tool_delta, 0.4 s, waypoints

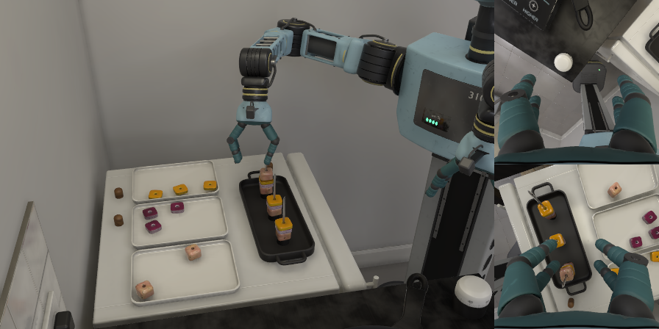R 6 672 1028, -4 92 -40, -99 1 12, 53, tips 19 -35 132, 19 34 131, -19 36 131, -19 -35 131. L 379 553 701, 0 100 0, -71 0 70, 112, tips 19 66 131, 19 -66 131, -19 -66 131, -19 66 131. Base. Camera 837, -1 56 83, 100 1 0

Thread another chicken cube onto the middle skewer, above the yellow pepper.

R586574582474501556501t500500500i500500500m500500500r500499500 L501500500500500500500 B500500500
